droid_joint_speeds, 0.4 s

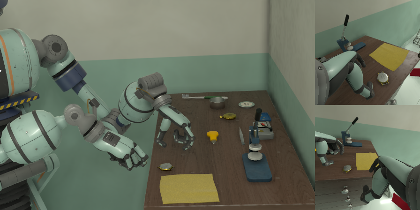R joints 62 6 -62 86 -136 69 -123, 569 156 57, -14 38 -91, 94 33 -1, 30, tips 16 16 107, 16 78 108, 6 44 74, -10 40 66. L joints 24 23 5 113 23 -96 36, 571 321 43, 13 -31 -94, -91 -42 1, 33, tips 15 -14 109, 16 -80 110, 6 -44 74, -10 -40 66. Torso joints 301. Camera 1538 -554 680, -71 61 -35, 66 75 -6

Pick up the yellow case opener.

[0.27, -0.42, -0.37, -0.62, 0.08, -0.33, 0.17, 0.69, 0.000, 0.000, 0.000, 0.000, 0.000, 0.000, 0.000, 0.000, 0.000, 0.000, 0.000, 0.000, 0.03, 0.29, 0.15, -0.08, -0.10, -0.19, -0.03, 0.66, 0.000, 0.000, 0.000, 0.000, 0.000, 0.000, 0.000, 0.000, 0.000, 0.000, 0.000, 0.000, 0.001]
